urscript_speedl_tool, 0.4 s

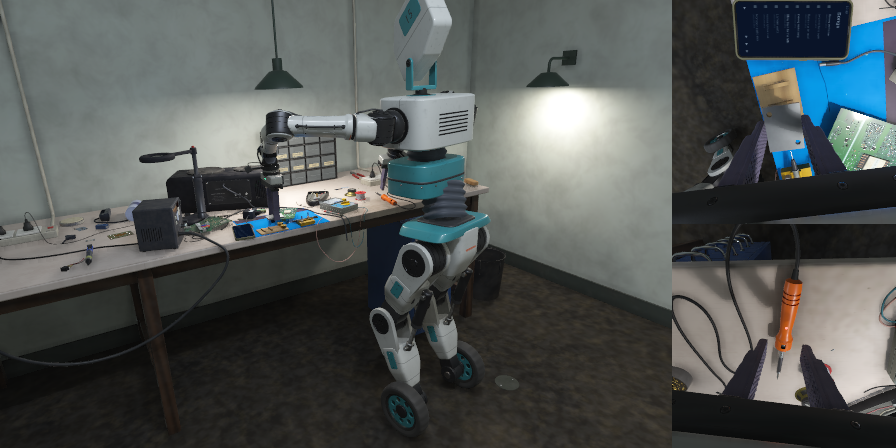R 222 489 2022, -14 92 36, -94 0 -35, 46. L -265 504 1677, -1 100 1, -44 -1 90, 47. Base. Camera 566, -1 31 95, 100 4 0

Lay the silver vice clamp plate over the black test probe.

speedl(in_tool([0.000, 0.000, 0.000, 0.00, 0.00, 0.00]), a=5) # right
rq_move(163) # right
speedl(in_tool([-0.209, 0.013, 0.004, 0.01, 0.00, -0.13]), a=5) # left
rq_move(181) # left
set_base([0.000, 0.000, 0.000])
